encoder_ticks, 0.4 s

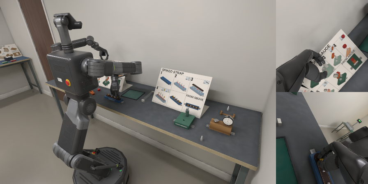R joints 75 11 -105 91 100 -100 -136, 300 -60 42, 0 0 -100, -78 -63 0, 6, tips 15 35 125, 24 55 125, 6 59 126, -10 40 60, -21 40 54. L joints 100 63 -88 112 77 -68 38, 482 249 303, 0 0 -100, -97 26 0, 25, tips 15 -27 124, 24 -67 126, 6 -66 125, -10 -40 66, -21 -39 60. Torso joints 389. Base. Camera -546 -960 699, 70 55 -45, 59 -80 -7
2903,2176,851,3088,3184,916,498,6,15,35,125,24,55,125,6,59,126,-10,40,60,-21,40,54,3191,2760,1043,3323,2919,1275,2477,25,15,-27,124,24,-67,126,6,-66,125,-10,-40,66,-21,-39,60,389,0,0,2048

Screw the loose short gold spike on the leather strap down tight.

2847,2327,943,3113,3273,1111,880,0,16,46,122,23,51,124,6,53,123,-10,42,57,-21,41,52,3191,2762,1043,3323,2919,1275,2476,24,15,-27,124,24,-67,126,6,-66,125,-10,-40,66,-21,-39,60,389,0,0,2048
